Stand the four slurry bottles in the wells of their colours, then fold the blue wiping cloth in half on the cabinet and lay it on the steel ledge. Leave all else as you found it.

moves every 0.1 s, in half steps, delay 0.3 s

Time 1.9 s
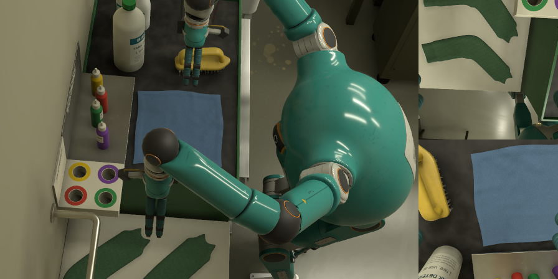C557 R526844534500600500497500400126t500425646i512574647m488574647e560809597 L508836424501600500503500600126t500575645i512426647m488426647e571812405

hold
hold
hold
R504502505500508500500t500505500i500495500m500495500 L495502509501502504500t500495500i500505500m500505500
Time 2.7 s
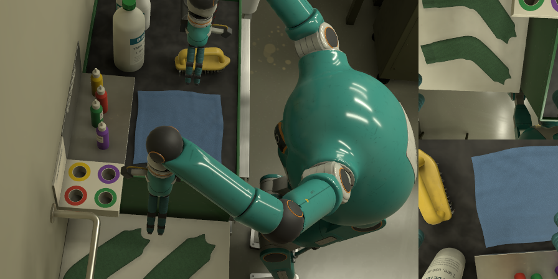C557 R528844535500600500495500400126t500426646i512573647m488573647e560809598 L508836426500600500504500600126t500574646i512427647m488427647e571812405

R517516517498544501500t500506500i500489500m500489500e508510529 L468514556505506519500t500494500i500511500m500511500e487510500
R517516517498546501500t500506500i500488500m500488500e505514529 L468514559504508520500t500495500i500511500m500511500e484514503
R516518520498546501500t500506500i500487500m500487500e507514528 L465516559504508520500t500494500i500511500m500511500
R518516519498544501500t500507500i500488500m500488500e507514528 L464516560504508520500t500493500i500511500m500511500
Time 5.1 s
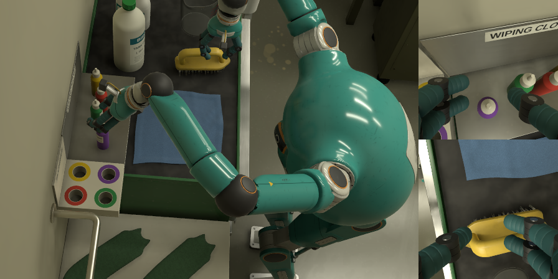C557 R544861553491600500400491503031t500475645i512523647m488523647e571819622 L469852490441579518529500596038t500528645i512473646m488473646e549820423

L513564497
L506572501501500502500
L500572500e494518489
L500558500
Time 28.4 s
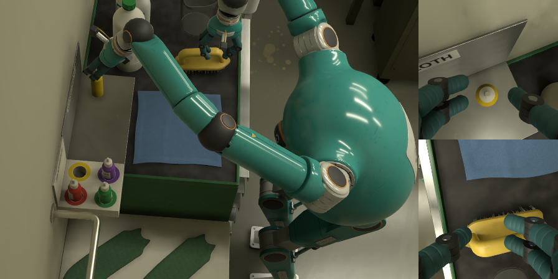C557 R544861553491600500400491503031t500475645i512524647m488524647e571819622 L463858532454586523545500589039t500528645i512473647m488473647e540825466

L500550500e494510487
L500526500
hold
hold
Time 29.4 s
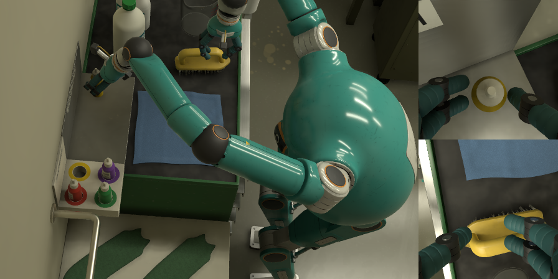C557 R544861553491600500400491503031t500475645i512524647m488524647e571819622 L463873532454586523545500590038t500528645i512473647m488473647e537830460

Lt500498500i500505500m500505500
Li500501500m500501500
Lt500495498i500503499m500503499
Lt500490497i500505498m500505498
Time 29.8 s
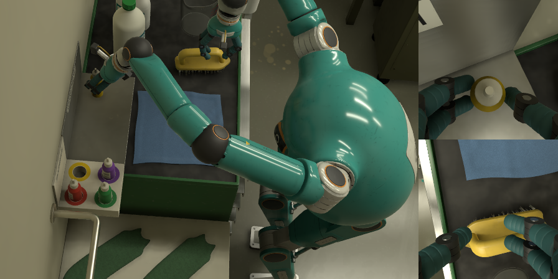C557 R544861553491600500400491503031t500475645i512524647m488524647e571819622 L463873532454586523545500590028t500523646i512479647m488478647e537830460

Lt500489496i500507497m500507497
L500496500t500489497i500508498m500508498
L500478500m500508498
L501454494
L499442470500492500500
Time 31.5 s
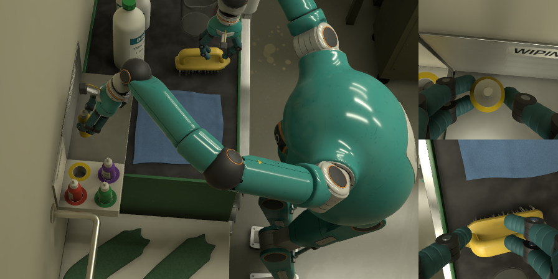C557 R544861553491600500400491503031t500475645i512524647m488524647e571819622 L460860488448586497495500600025t500521645i512480647m488480647e543821438

L497514451500484500500
L498512478499492498500
hold
L501500502
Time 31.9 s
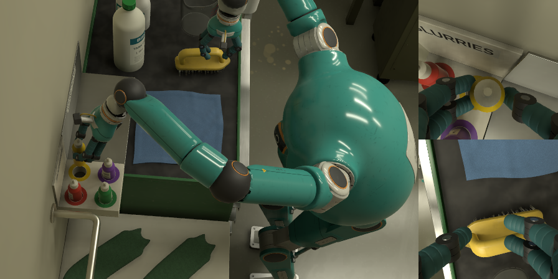C557 R544861553491600500400491503031t500475645i512524647m488524647e571819622 L459860468450585486472500596025t500521645i512480647m488480647e546820430

hold
L500502500
L500508500498500501500
L498518501
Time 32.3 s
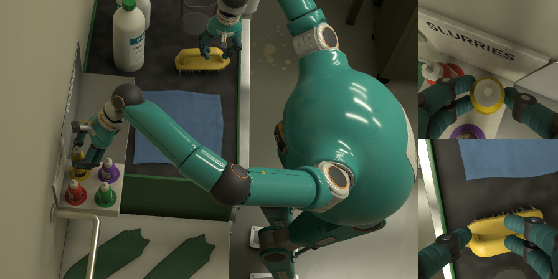C557 R544861553491600500400491503031t500475645i512524647m488524647e571819622 L459862465451586484469500595025t500521645i512480647m488480647e546821429

L498530501
L500538500
L500538500
L500536500
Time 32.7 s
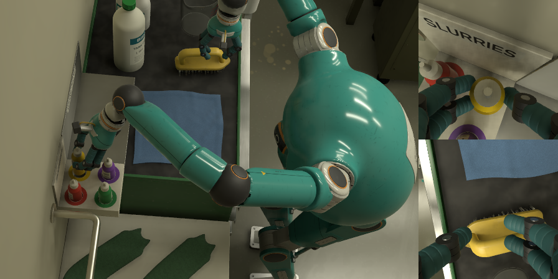C557 R544861553491600500400491503031t500475645i512524647m488524647e571819622 L459864465451585483469501595025t500521645i512480647m488480647e546821429

L500522500
hold
hold
R500498500 Lt500493498i500506498m500506498
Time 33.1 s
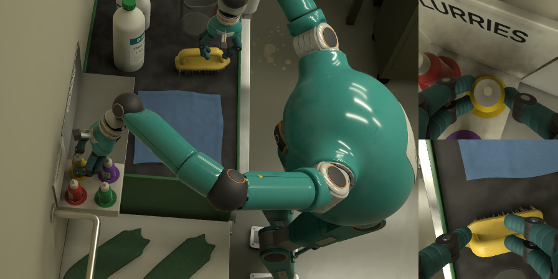C557 R544861553491600500400491503031t500475645i512524647m488524647e571819622 L459872465451585483469501595025t500521645i512480647m488480647e545824427

L500498500t500498499i500502499m500502499
R500498500 L500496500t500501500i500499500m500499500
R497498500 L500490500t500502500i500498500m500498500
R485500494 L501470502t500503500i500497500m500496500
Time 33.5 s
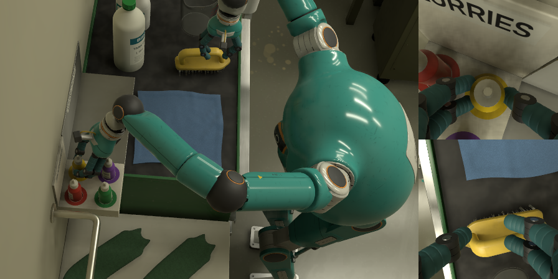C557 R544860553491600500400491503031t500475645i512524647m488524647e571819622 L459873465451585483469501595025t500521645i512480647m488480647e545824427

R469504487500500497500 L501444502499502498500t500504500i500496500m500495500
R448508480500498497500 L507420502499506498500t500505500i500495500m500495500
R434510476500498497500 L515410506496516495500
R437514476500498497500 L532436510492534491500e519472498
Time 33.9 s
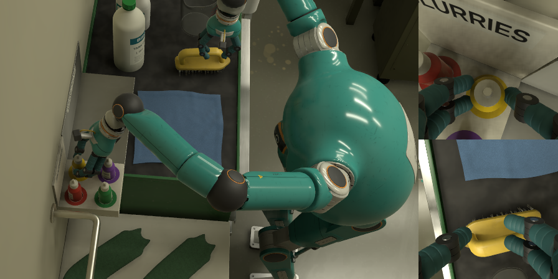C557 R542860552491600500400491503031t500475645i512524647m488524647e570819622 L459870465451585483469501595030t500524646i512478647m488477647e545824428

R444516478500498497500 L545472518489552486500
R451514481 L551496518486560483500
R454514481500498500500 L552504520488560482500
R458514483499498498500 L550510521488560482500
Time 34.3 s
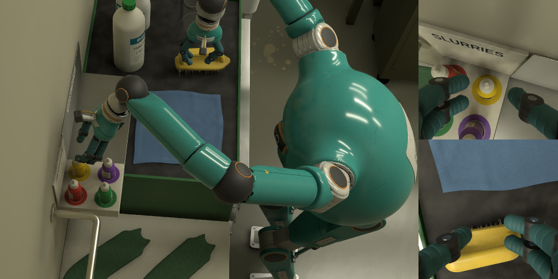C557 R532862548494600500400494502031t500475645i512524647m488524647e562820615 L461854466452586486478503597038t500528646i512473647m488473647e548818429

R459516484499498498500 L550514521488562482500
R459516484502498499500e480504472 L547520524488560482500
R458518483502498499500e480504469 L546526522488560482500
R459520484e479510474 L543532524488560482500
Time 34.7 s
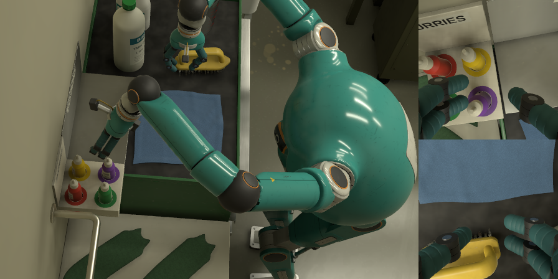C557 R520865543496600500400496500031t500475645i512524647m488524647e556822608 L474854471461592499528513595039t500529646i512473647m488473647e550818424

R460524486499498498500e478514476 L541540526488560482500
R462526485499498498500 L537548530488562482500
R463530486 L535556528488562482500
R463530486502498499500 L533558528488560482500e480522516
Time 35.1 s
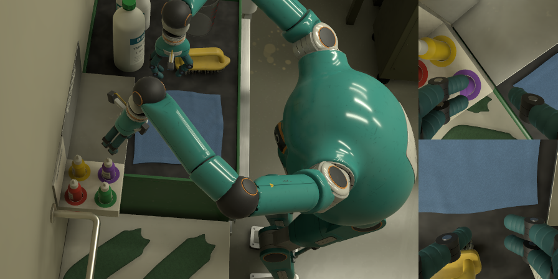C557 R512869540497600500400497499031t500475645i512524647m488524647e551823602 L483858476473596505564515575039t500529646i512473647m488472647e549821422

R466530486 L531560529489558483500e479518522
R471526490 L526552525490550485500
R478518492499500498500 L521540519493540488500
R488510494 L510522510497522493500
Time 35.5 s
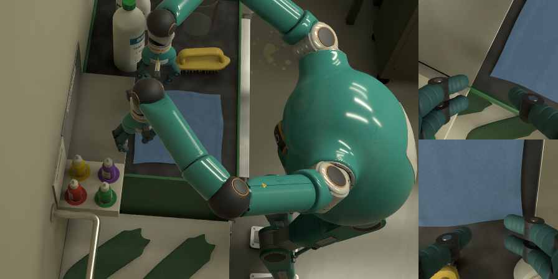C557 R503875536499600500400499497031t500475645i512524647m488524647e547827597 L493871483490599504594508532039t500529646i512473647m488472647e546825424

hold
hold
hold
R500502500500500503500 L500500500500498503500t500496500i500503500m500504500
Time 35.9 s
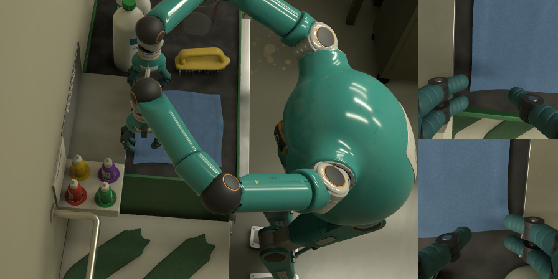C557 R498880534501600500400501497031t500475645i512524647m488524647e544830593 L497879487500600500600500503039t500529646i512473647m488472647e542828428

R500508500499500508500 L503506500499500508500t500496499i500503499m500503499
R501518502500500516500 L507512502500500516500t500497500i500503500m500503500
R501528502500500523500 L508524504499500521500t500497499i500503499m500503499
R501534502500500523500 L505532503499500524500t500501500i500500501m500499500
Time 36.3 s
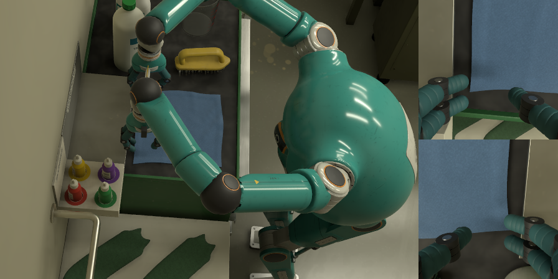C557 R498880534500600500400500497031t500475645i512524647m488524647e544830593 L497879487500600500600500503039t500528646i512473647m488473647e542828428

R500540500500500516500 L504540502500498516500t500500501i500501500m500501500
R500542500 L501542502t500501500
R500530500 L497530500501500502500
R498518501 L497514500
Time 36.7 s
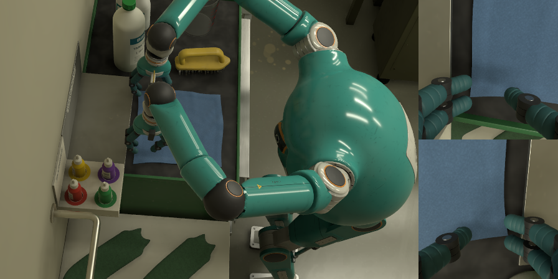C557 R498884534487599500401487497031t500475645i512524647m488524647e546830598 L498883487488599499599512503032t500525645i512476646m488476646e544828423

R497514500 L497508500
R496510501t500497502 Lt500500501
R496508501 Lm500499500
R497506500500500500500t500496502 L497506500499500498500
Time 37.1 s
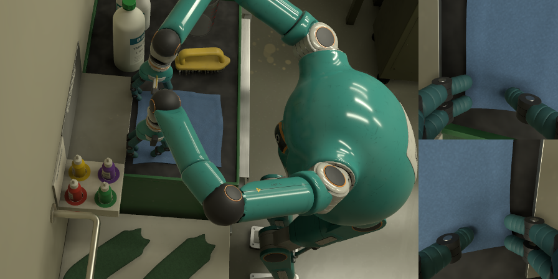C557 R498889534482598499402482497029t500477644i512524647m488524647e545832600 L498890487482598500598518503032t500525645i512476647m488476646e544830422

R500508500500500490500t500496502 L500510500498500488500t500501501
R503510500501500482500 L502510499499500480500
R503510500502500477500t500495502 L502510499500500477500t500503501
R506510501501498479500t500495502 L504508499501500479500t500504502
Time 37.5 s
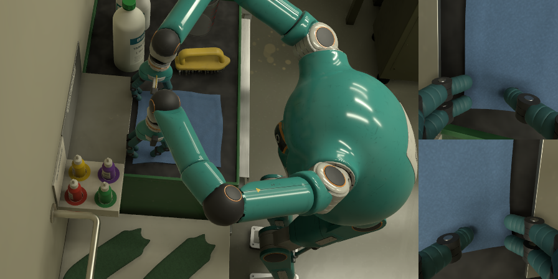C557 R498889534483599499402483497029t500477645i512524647m488524647e545832600 L498890487482598500598518503031t500524645i512476647m488476646e543830422

R503510500500498484500t500496501 Lt500505502
R500506500 L501506502499500496500t500506502
R500506500500500497500m500503500 Li500499500
Ri500501500 Lt500506501
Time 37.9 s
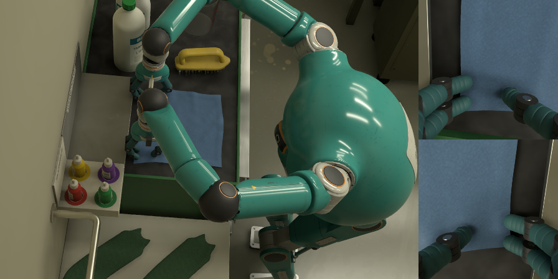C557 R499890534497600500400497497031t500475646i512524647m488522646e543834596 L499891487498600500600502504029t500522645i512476647m488476646e541833425

L502506499
Rm500504501 Lt500506501m500500501
Rt500504500i500497500m500499501 Lt500498501i500503501m500503501
Rt500506500i500496501m500497501 Lt500496500i500504500m500504500
Rt500506499i500496500 Lt500495500i500504500m500505500
Rt500507499i500495500m500495500 Lt500494500i500505500m500506500
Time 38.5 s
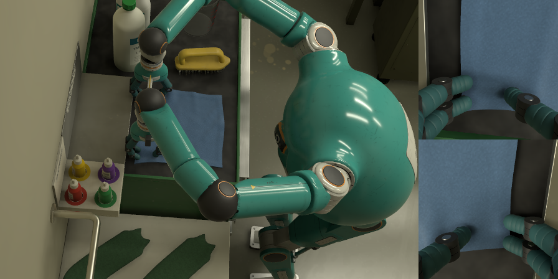C557 R499890534499600500400499497031t500474646i512523646m488522646e543834596 L500891487499600500600501504031t500524645i512477646m488476646e541833425

Rt500506500i500495500m500495500 Lt500495500i500505500
Rt500505500m500495500 Lt500495500m500505500
Rt500505500i500496500m500495500 Lt500495500i500505500m500505500
Rt500505500i500495500m500495500 Lt500495500i500505500m500505500
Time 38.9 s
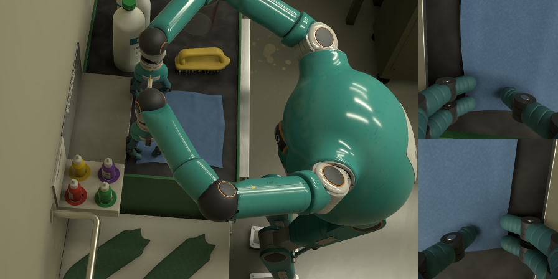C557 R499890534499600500400499497022t500480645i512520646m488519647e543835596 L500891487499600500600501504023t500520646i512480646m488481647e541833425

Rt500505500m500495500 Lt500495500i500505500m500505500
Rt500505500i500496500m500496500 Lt500495500i500505500m500505500
Rt500505500i500496500m500496500 Lt500495500i500505500m500505500
Rt500506500i500496500m500495500 Lt500495500i500505500m500505500
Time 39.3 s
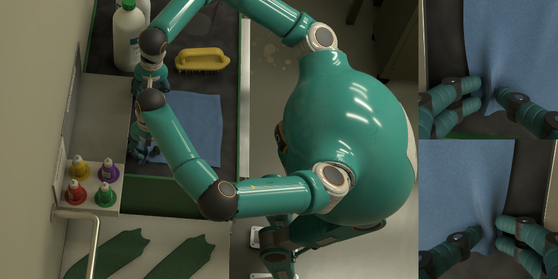C557 R499890534499600500400499497011t500486645i512515646m488514646e543835596 L500891487499600500600501504012t500514645i512486647m488486647e541833425

Rt500506499i500495500 Lt500495500i500505500m500505500
Rt500501499i500495500m500495500 Lt500497500i500506500m500506500
Rt500501499i500495500m500494500 Lt500500499i500506499m500507499
Ri500494500 Li500507499m500505499
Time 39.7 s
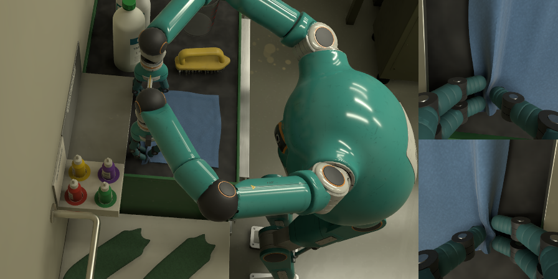C557 R499890534499600500400499497005t500489646i512511646m488511647e543835596 L500891487499600500600501504003t500510646i512490647m488490647e541833425

Rm500496499 Lt500499499i500508499m500502499
Ri500494499m500499499 Li500505499m500503499
Ri500498499m500497499 Lt500492497i500505497m500507497
Rt500509496i500494497m500493497 Lt500486494i500509495m500511495
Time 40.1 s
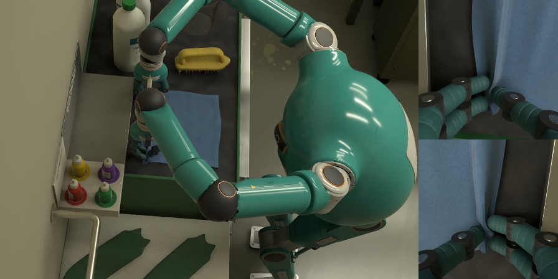C557 R499890534499600500400499497002t500488646i512507647m488507648e543834596 L499891487499600500600501504001t500511646i512493648m488493648e541833425

Rt500515493i500490495m500488495 Lt500482491i500513493m500514493
R501506502t500518492i500487494m500486494 Lt500483492
R504502502500500500500t500517492 L502504499
R516484500499500506500 L516484500499502506500
R530460502500500513500 L531460500500502513500
